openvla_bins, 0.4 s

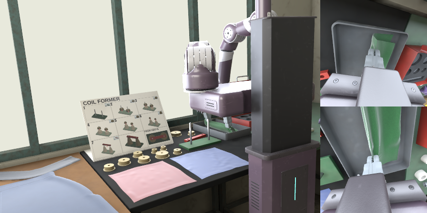R 370 101 1526, 20 95 25, 86 -29 42, 3. L 289 78 1680, 30 87 39, 81 -45 38, 2. Base. Camera 460, -7 -98 -18

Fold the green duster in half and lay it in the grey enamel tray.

119 143 125 132 129 121 16 118 143 125 124 129 130 0 128 128 128
